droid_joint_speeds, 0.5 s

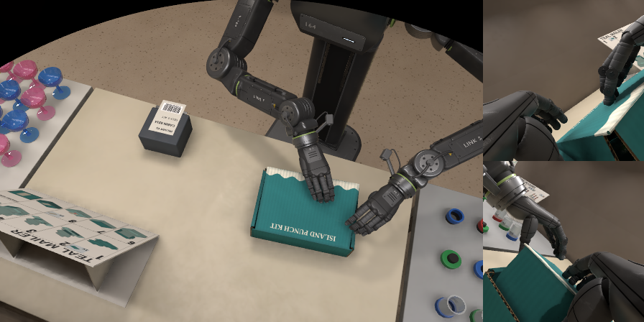R joints 52 8 -67 97 24 -51 41, 507 177 105, 20 40 -89, 68 60 42, 71, tips 13 0 105, 17 83 105, 3 83 105, -10 81 102, -23 79 90. L joints 51 78 -73 114 -5 -14 98, 544 276 104, 47 -36 -81, -84 11 -53, 52, tips 13 -7 102, 18 -72 105, 4 -72 105, -11 -73 103, -23 -75 92. Torso joints 692. Base. Camera 942 211 942, -41 -26 -87, -51 86 -2

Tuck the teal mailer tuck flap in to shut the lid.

[-0.02, 0.02, -0.01, 0.07, 0.19, -0.21, 0.04, 0.23, 0.002, 0.014, 0.001, -0.001, -0.005, 0.001, 0.000, 0.003, 0.000, 0.000, 0.000, 0.000, 0.000, 0.000, 0.000, 0.00, 0.00, 0.00, 0.00, 0.00, 0.00, 0.00, 0.20, 0.000, 0.000, 0.000, 0.000, 0.000, 0.000, 0.000, 0.000, 0.000, 0.000, 0.000, 0.000, 0.000, 0.000, 0.000, 0.000, 0.000, 0.000, 0.000]
